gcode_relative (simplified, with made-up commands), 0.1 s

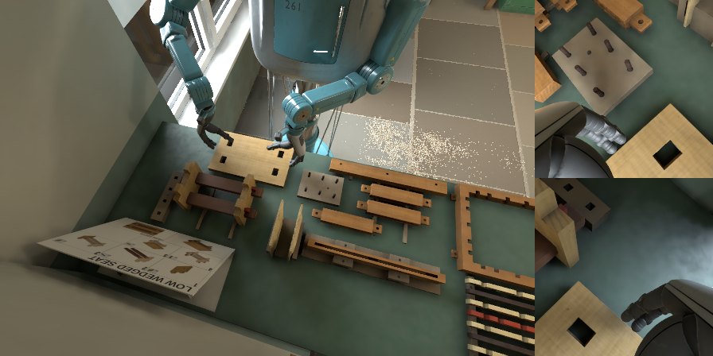R 366 -232 78, 5 61 -79, 11 -79 -60, 90, tips 15 -6 125, 22 99 126, 4 99 125. L 351 2 78, 12 -60 -79, -1 -80 61, 91, tips 15 6 125, 21 -100 125, 4 -100 126. Base. Camera 798 152 860, -40 -19 -90, -34 94 -5

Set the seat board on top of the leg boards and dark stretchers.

T1 G91 G1 X-0.7 Y0.1 Z0.2 A-0.3 B-0.6 C-0.1 S96.0
T1 M100 (index) 1.1 3.0 -0.1
T2 G91 G1 X0.0 Y0.0 Z0.0 A0.3 B-0.4 C-0.3 S96.0
T2 M100 (index) 0.1 -1.7 -1.1
